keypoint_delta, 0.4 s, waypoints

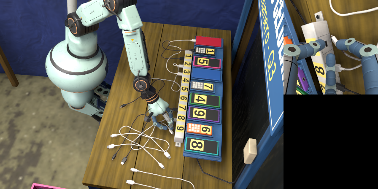R 109 1186 756, 48 79 -38, -37 57 73, 22, tips 0 -19 146, 17 10 146, -16 9 146. Base. Camera 1232, -1 78 62, 100 1 0

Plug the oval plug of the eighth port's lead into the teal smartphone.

R511519497492501491490505499t500500501i500500501m499500500
